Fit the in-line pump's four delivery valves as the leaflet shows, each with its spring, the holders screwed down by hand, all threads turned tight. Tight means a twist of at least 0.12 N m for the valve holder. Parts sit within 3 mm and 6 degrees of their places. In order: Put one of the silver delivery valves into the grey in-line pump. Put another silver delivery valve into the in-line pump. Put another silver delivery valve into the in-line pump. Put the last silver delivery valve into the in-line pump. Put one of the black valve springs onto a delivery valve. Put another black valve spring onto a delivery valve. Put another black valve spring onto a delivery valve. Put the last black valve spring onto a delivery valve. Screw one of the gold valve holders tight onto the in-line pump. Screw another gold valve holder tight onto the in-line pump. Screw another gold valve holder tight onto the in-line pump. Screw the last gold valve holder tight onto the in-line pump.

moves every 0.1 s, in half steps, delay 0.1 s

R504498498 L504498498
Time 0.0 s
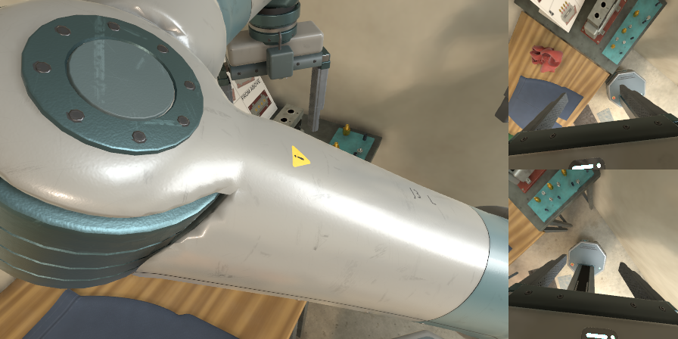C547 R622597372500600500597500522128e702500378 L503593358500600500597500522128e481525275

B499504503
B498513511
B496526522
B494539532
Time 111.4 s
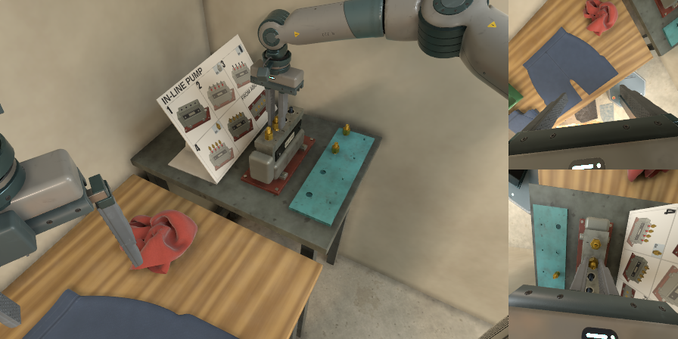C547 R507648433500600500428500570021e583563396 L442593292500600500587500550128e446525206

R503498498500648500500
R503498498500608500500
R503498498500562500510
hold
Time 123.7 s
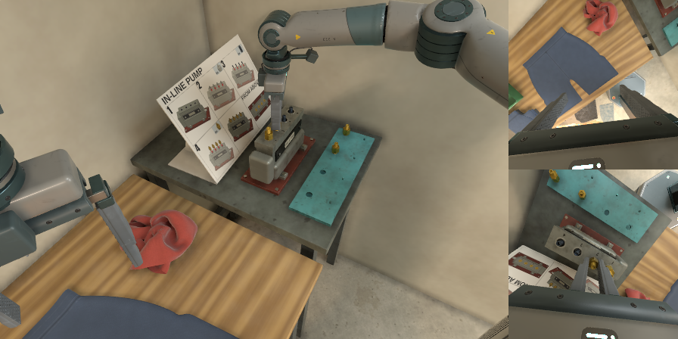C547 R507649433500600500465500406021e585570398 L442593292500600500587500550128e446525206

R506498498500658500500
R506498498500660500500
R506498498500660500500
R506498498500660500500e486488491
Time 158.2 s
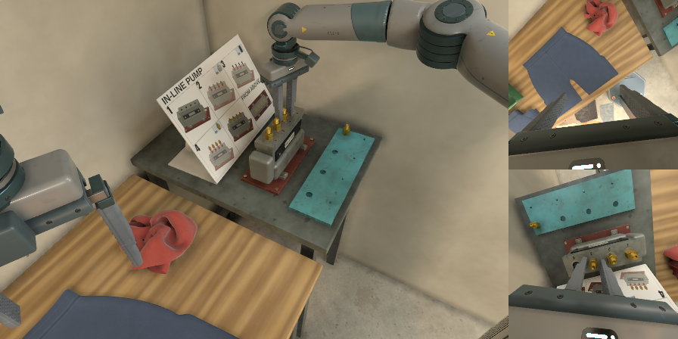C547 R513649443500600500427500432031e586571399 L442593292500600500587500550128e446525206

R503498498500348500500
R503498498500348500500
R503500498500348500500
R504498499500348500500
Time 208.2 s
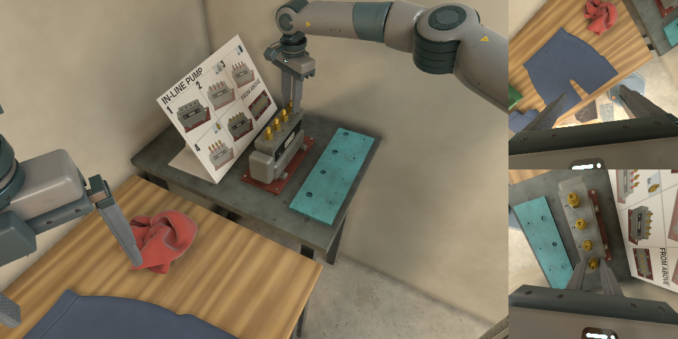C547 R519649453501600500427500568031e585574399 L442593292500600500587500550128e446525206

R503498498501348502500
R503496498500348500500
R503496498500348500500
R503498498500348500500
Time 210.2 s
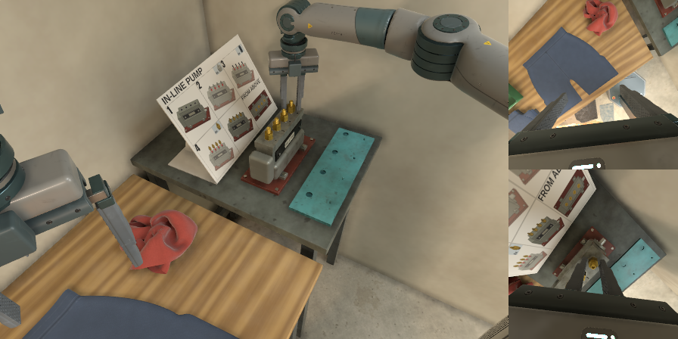C547 R519649453500600500599500517031e587578400 L442593292500600500587500550128e446525206

R503498498
hold
hold
hold
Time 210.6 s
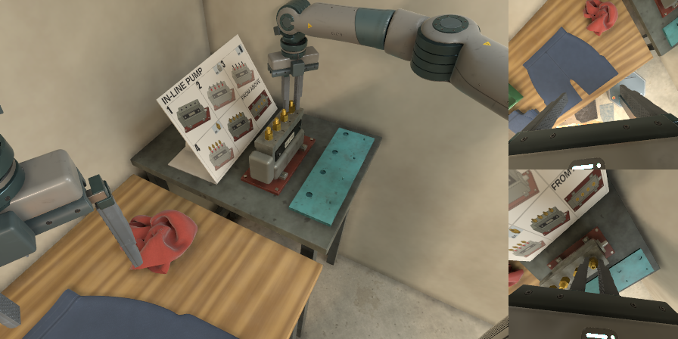C547 R519649453500600500597500526021e586578400 L442593292500600500587500550128e446525206

R503498498500546500500
R503498498500594500500e487494492
R503498498500630500500
R503498498500644500500
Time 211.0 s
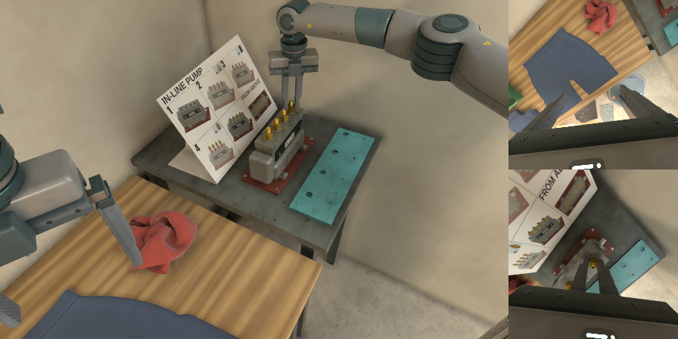C547 R519649453500600500599500488021e586577399 L442593292500600500587500550128e446525206

R506498498500648500500
R506498498500652500500
R506498498500652500500
R506498498500652500500
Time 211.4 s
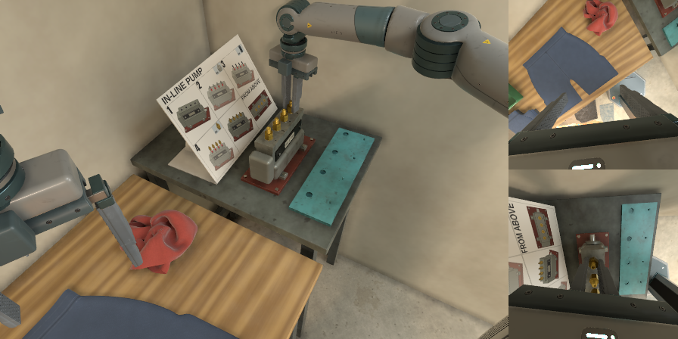C547 R519649453500600500559500419021e586577399 L442593292500600500587500550128e446525206

R505498496500652500500
R505498496500652500500
R505498496500652500500
R505498496500652500500
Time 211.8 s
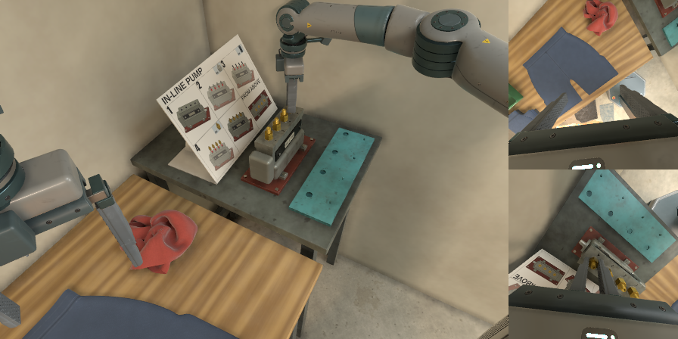C547 R519649453500600500480500402021e586576399 L442593292500600500587500550128e446525206

R505498496500652500500
R505500496500652500500
R505500496500654500500
R505498496500654500500
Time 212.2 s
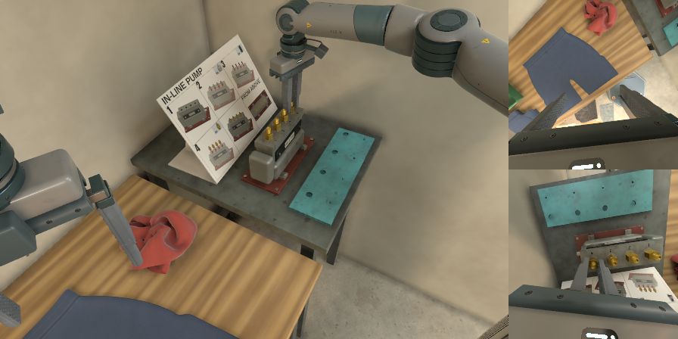C547 R519649453500600500414500449021e585576399 L442593292500600500587500550128e446525206

R505498496500652500500
R505498496500652500500
R505498496500652500500e491494492
R505498496500650500500
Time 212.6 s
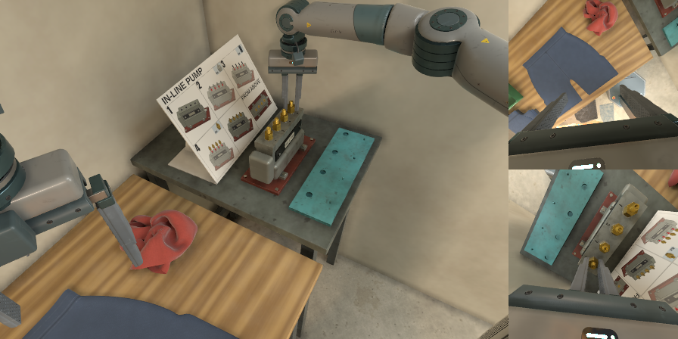C547 R519649453500600500405500530021e585575399 L442593292500600500587500550128e446525206

R505498496500632500500
R504498495500612500500
R504498495500588500500
R504498495500568500500
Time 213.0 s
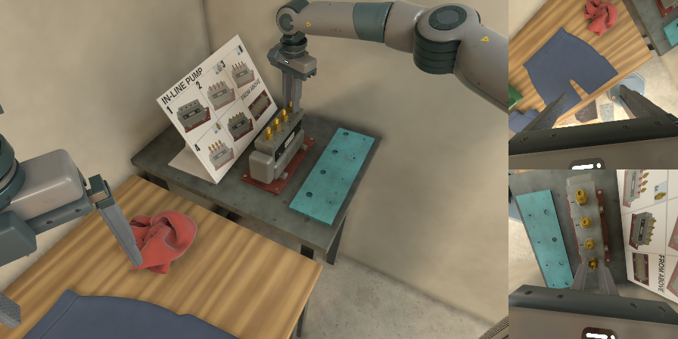C547 R519649453500600500443500582021e585573399 L442593292500600500587500550128e446525206

R505498496500544500500
hold
R505498496500514500500
hold
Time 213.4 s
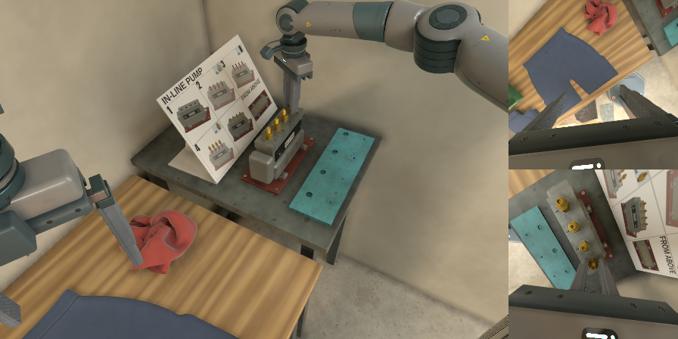C547 R519649453500600500458500591022e585573399 L442593292500600500587500550128e446525206

hold
hold
R505498496500504500511
hold
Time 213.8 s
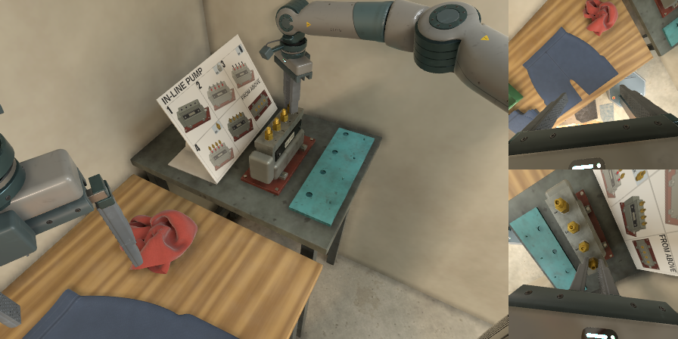C547 R519649453500600500459500591033e585573399 L442593292500600500587500550128e446525206

R504496499
R504482499
R504462499
R505426494
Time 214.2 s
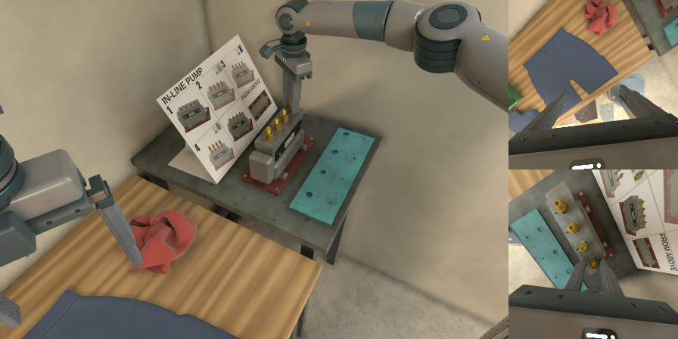C547 R519648453500600500460500592033e585573398 L442593292500600500587500550128e446525206

R510398483500500500540
R520388460500498500540
R530396433498498501540
R539416408498500501540
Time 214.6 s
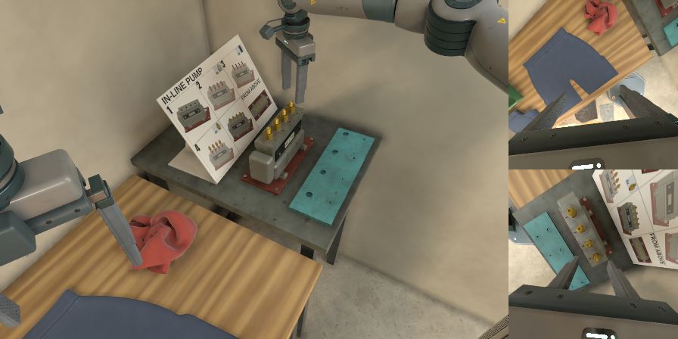C547 R521632448500600501460500592077e591561399 L442593292500600500587500550128e446525206

R545436394498500501540e596420511
R543456398498500501521
R539472408
R530484433
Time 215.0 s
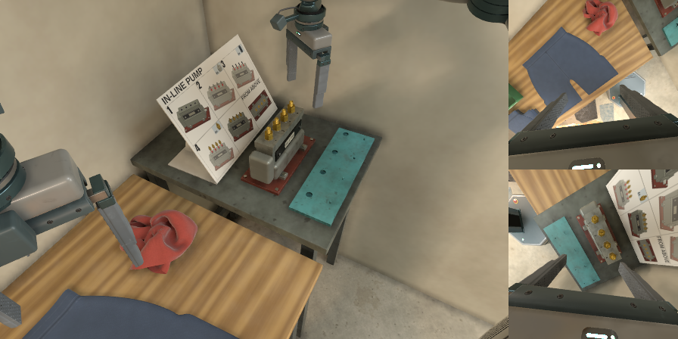C547 R527623433500600501460499592128e606549401 L442593292500600500587500550128e446525206

R519492456
R512498476
R506498488
hold
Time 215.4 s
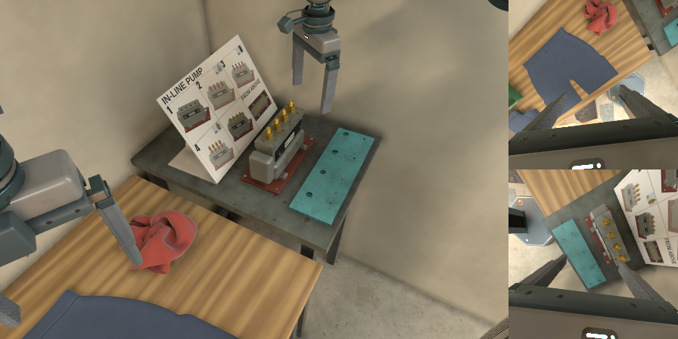C547 R528623428500600500460500592128e610547401 L442593292500600500587500550128e446525206

hold
hold
hold
hold
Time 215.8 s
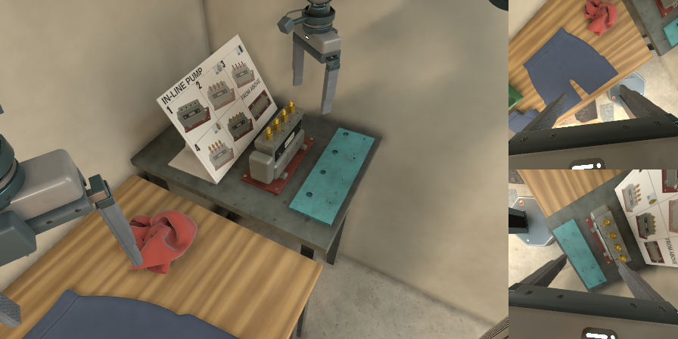C547 R529622427500600500460500592128e610547401 L442593292500600500587500550128e446525206

hold
hold
hold
hold
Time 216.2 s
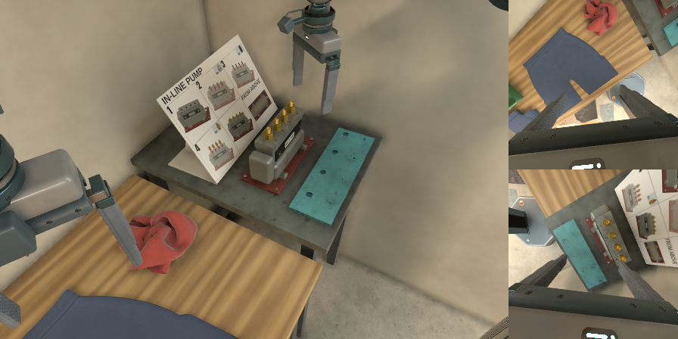C547 R529622427500600500460500592128e610547401 L442593292500600500587500550128e446525206

done
